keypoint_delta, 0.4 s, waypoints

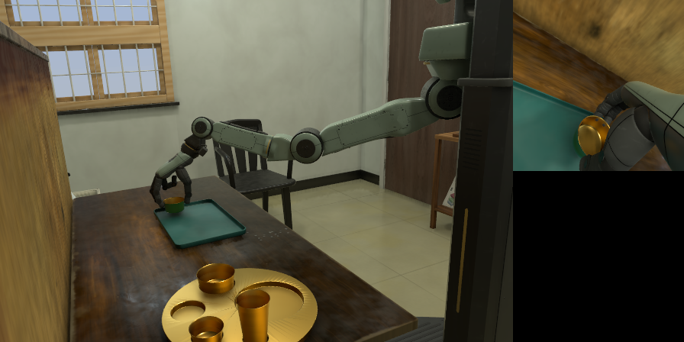R -298 415 1249, 0 100 0, -99 0 -16, 62, tips 20 13 149, 30 95 150, 8 94 150, -13 49 73. Base. Camera 1185, -1 25 97, 100 5 0

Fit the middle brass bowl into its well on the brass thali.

R499472467485499498513499502t500511500i499495500m500494499r500502496 B500500500
